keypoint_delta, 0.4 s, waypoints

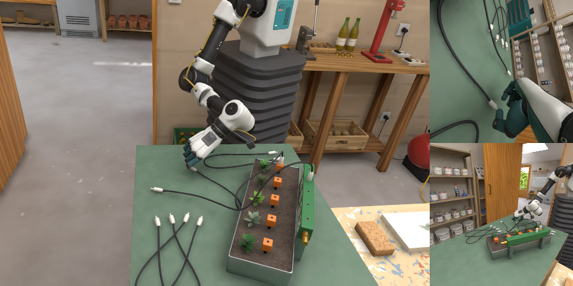R -10 673 907, -40 88 28, -57 0 -82, 10, tips 17 29 107, 18 65 108, 7 43 74, -10 41 66, -21 39 60. Base. Camera 701, 5 54 84, 100 -9 0

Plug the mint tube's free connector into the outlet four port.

R501531499497499499495500490t500500500i500500500m500501499r500500500l500500500 B500500500
